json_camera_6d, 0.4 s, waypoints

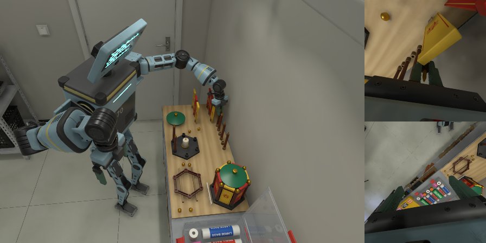R -230 152 787, -5 70 72, 39 -65 65, 110. L 267 -61 1645, 11 82 56, 80 -40 44, 16. Base. Camera 1273, 4 -70 -72
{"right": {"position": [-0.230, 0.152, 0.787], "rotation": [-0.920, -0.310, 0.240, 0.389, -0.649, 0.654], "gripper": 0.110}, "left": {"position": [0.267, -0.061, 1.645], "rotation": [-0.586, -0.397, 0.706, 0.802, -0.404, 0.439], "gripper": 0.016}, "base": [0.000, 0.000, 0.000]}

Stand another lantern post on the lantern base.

{"right": {"position": [-0.230, 0.152, 0.787], "rotation": [-0.920, -0.310, 0.240, 0.389, -0.649, 0.654], "gripper": 0.110}, "left": {"position": [0.266, -0.077, 1.627], "rotation": [-0.586, -0.397, 0.706, 0.802, -0.404, 0.439], "gripper": 0.000}, "base": [0.000, 0.000, 0.000]}
